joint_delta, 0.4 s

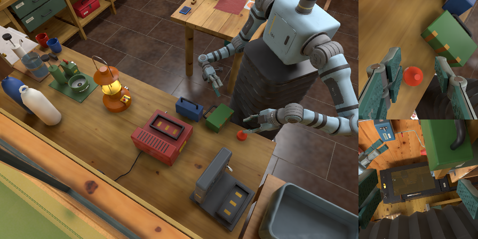R joints 8 9 74 92 -91 1, 343 -44 985, 1 99 -12, -16 -12 -98, 96. L joints -4 67 129 75 -67 22, 358 267 1091, 40 -41 -82, -31 -90 30, 43. Torso joints 488. Camera 813 642 2008, -16 -49 -85, -93 36 -4

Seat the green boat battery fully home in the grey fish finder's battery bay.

R485472312564558225500 L500500501499499501500
